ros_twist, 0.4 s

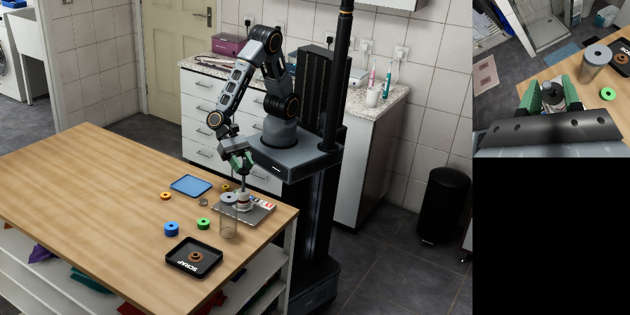R 438 229 183, 8 86 -50, 99 -10 -1, 36. Base. Camera 1338 1299 1001, -55 -68 -49, -79 62 3

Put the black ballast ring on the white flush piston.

twist: {linear: {x: -0.001, y: -0.001, z: -0.136}, angular: {x: 0.00, y: 0.00, z: 0.00}}
gripper: {position: 0.030}
cmd_vel: {linear: {x: 0.000, y: 0.000}, angular: {z: 0.000}}
